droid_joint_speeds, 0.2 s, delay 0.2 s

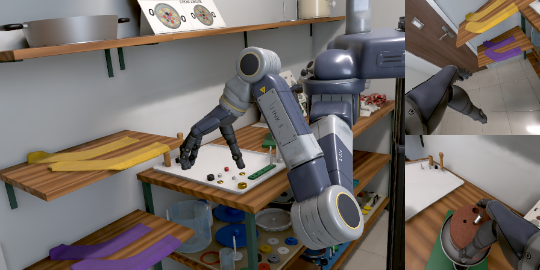R joints 98 82 -80 43 118 -79 -46, 328 -675 152, 5 32 -94, 99 -13 1, 96, tips 14 -11 122, 21 119 116, 3 118 118, -13 115 117, -29 112 97. L joints -92 -66 144 127 82 -113 20, 322 349 283, 0 0 -100, -100 0 0, 96, tips 15 12 123, 21 -106 124, 4 -106 125, -13 -107 122, -28 -104 102. Torso joints 558. Base. Camera 42 1071 567, 37 -89 -27, -93 -36 -9

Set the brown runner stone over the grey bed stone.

[-0.01, -0.05, -0.01, -0.02, -0.02, 0.03, -0.04, 0.00, 0.000, 0.000, 0.000, 0.000, 0.000, 0.000, 0.000, 0.000, 0.000, 0.000, 0.000, 0.000, 0.000, 0.000, 0.000, -0.01, -0.01, 0.00, -0.01, 0.01, 0.00, 0.01, 0.00, 0.000, 0.000, 0.000, 0.000, 0.000, 0.000, 0.000, 0.000, 0.000, 0.000, 0.000, 0.000, 0.000, 0.000, 0.000, -0.003, 0.000, 0.000, 0.00]
